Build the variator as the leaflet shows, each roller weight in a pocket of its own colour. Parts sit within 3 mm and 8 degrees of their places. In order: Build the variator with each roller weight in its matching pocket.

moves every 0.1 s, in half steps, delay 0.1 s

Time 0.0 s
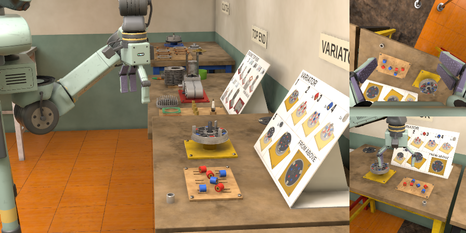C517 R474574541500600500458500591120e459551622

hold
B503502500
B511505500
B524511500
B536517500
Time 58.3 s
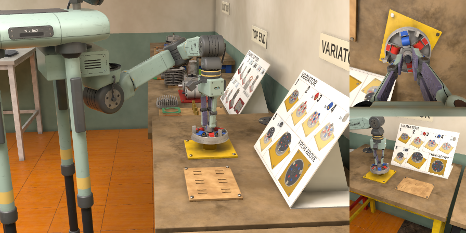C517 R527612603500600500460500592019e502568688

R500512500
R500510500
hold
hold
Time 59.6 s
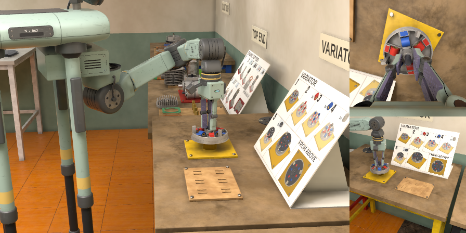C517 R528613603500600500460500592025e502569688

R515462514500494500519
R539476541500484500500
R564492569500468500500
R579500585500452500500
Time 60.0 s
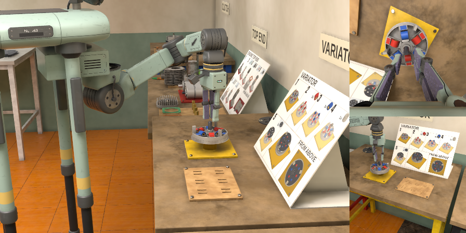C517 R531606607500600500455500589030e501567689

R586504594500442500500
R589508597500438500500
R589512599499436498500
R591512598501436498500
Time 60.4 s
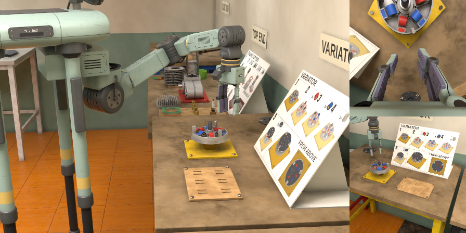C517 R547607625499600499426500567044e495568696

R591514596502436499500
R588516595502436499500
R588520595501436498500
R589524597501436498500
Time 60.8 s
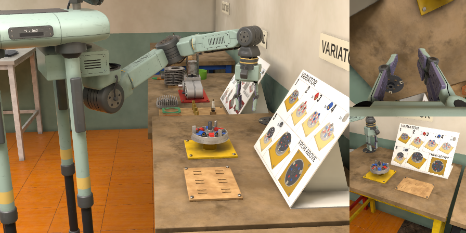C517 R565610645499600499404499528044e494568697

R590528594501436498500
R590530592501436498500
R585534590501440498500
R575540578502446499500
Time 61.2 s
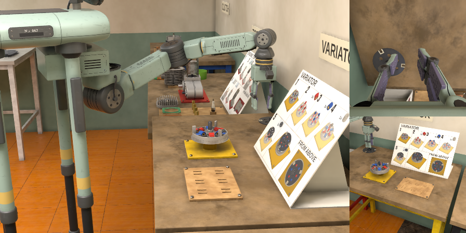C517 R583615665499600499401499483044e499571693

R559540560504456499500
R537534535503470497500
R520520517501484498500
R508510506501492498500
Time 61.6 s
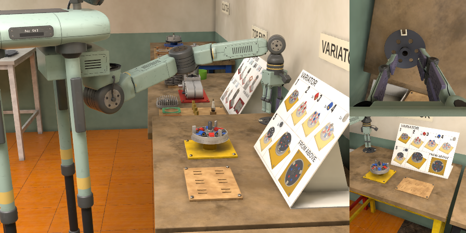C517 R594622678499600500411499454044e506576687

hold
hold
hold
R499516498500502500496
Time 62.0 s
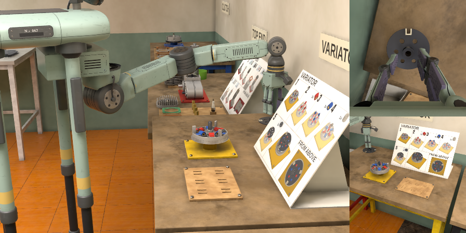C517 R595624679500600500413500451044e506576687

R499530498
R499534498
R499526498
R499516498
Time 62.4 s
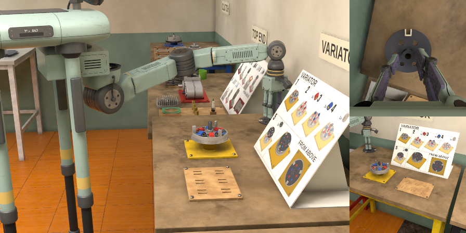C517 R595628679500600500413500451040e506578688

R502508499
R502504499
R500502500
R500500500500500500484
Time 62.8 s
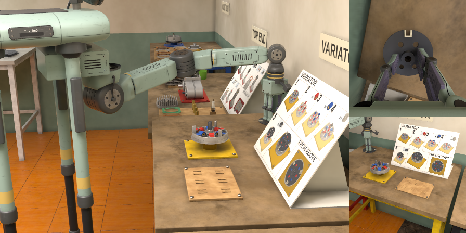C517 R595631679500600500413500451040e506580688

hold
hold
hold
hold
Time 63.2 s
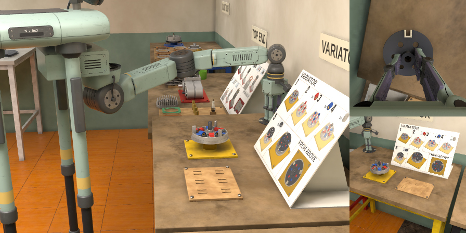C517 R595631679500600500413500451029e506580688

hold
R500500500500500500494
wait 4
R500492500
R500486500
R500474500
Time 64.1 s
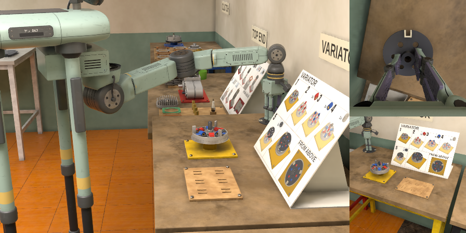C517 R595630679500600500413500451029e506580688

R496468495
R479452479
R458442458
R439436435500498500500
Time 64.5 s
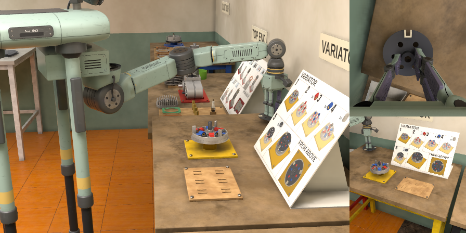C517 R594624677500600500413500451029e505576688

R424442418
R415450408499496502500
R413460409499496502500
R412468407499496502500
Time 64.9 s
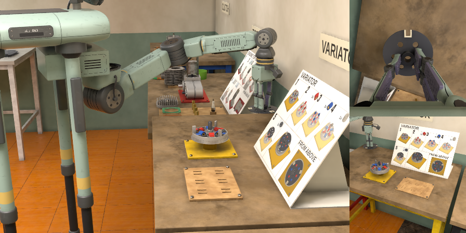C517 R580612661501600501413501450029e497568694

R412470405
R409474402498496501500
R409478404
R409482402499496502500e496482493
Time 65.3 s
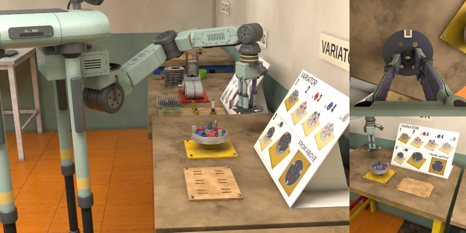C517 R562606642501600501415501448029e491562696

R411484401e511498488
R411488403499496502500e518498482
R411490401e518490476
R417494410e529504473
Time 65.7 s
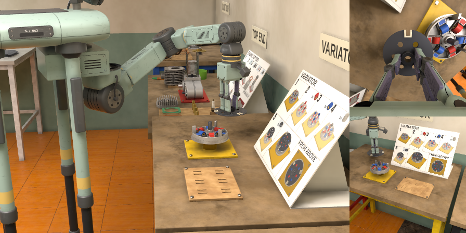C517 R544604622500600500416501446029e492559694

R426498420498498501500e531508472
R447502441e524504476
R466502464
R485502484
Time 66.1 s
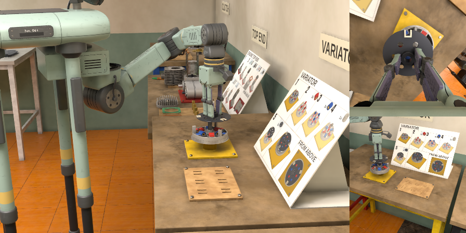C517 R530603606501600500417501445029e497559688

hold
R499500498
hold
R500500500
R500504500
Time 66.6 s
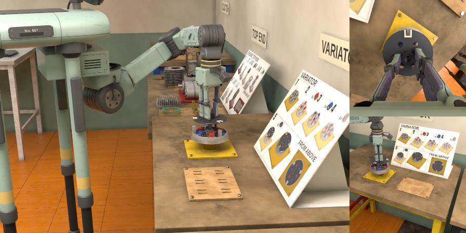C517 R527604603500600500417500445029e498559687

R500510500
R500514500
R500516500
R501516502
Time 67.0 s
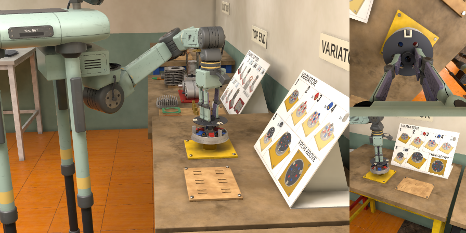C517 R527605603500600500417500445029e498560688

R500516500
R500516500
R500514500
R500514500
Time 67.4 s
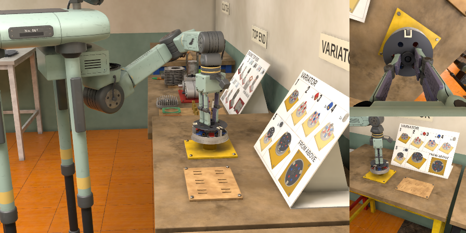C517 R527609604500600500417500445029e499561688

R500514500
R500512500
R500508500
hold
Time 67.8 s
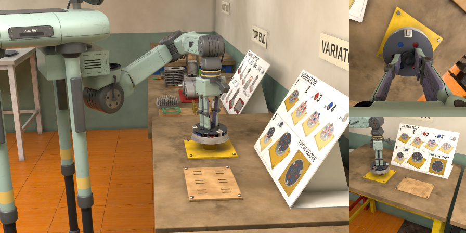C517 R527612604500600500417500445029e499562689

hold
R500502500500500500511
hold
hold
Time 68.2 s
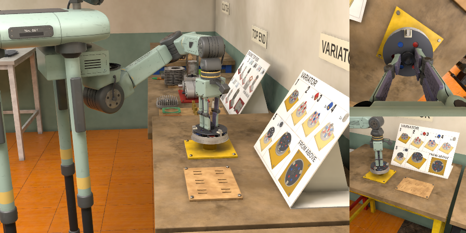C517 R527613604500600500417500445029e499562689

hold
R500498500
R500488500
R500474500500500500510
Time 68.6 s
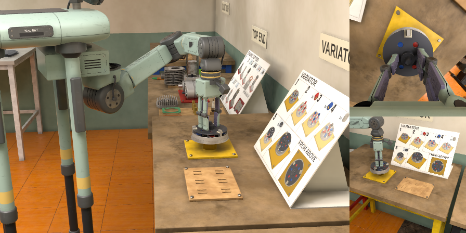C517 R527613604500600500417500445040e499562689

R499454498
R496440501500500500519
R479428506
R461426516500500500516
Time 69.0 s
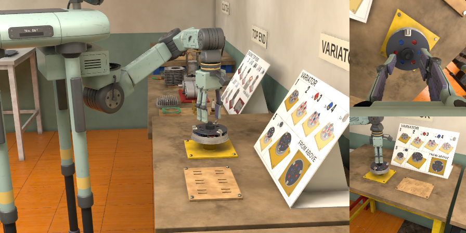C517 R527604603500600499417500445054e498559688

R449444519
R451464518
R464482513502500501500
R479490506
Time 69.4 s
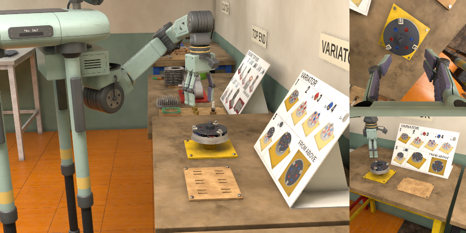C517 R518593607501600499417500445070e492554691

R490498503
hold
R500500500
hold
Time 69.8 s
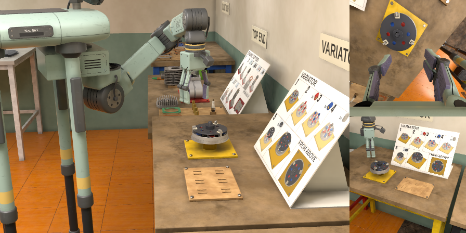C517 R515591608500600500417501445070e491553691

hold
hold
hold
hold
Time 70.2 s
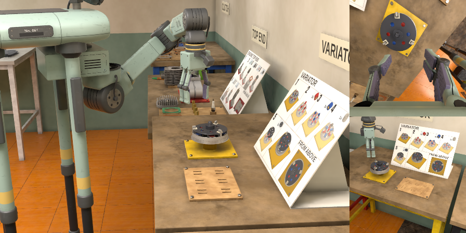C517 R516591607500600500417500445070e491553691

hold
hold
hold
hold
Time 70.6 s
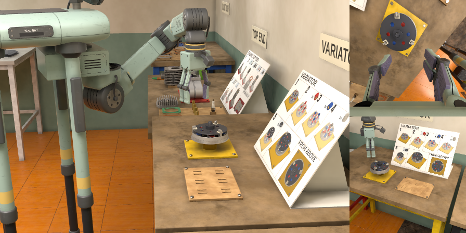C517 R516591607500600500417500445070e491553691

done
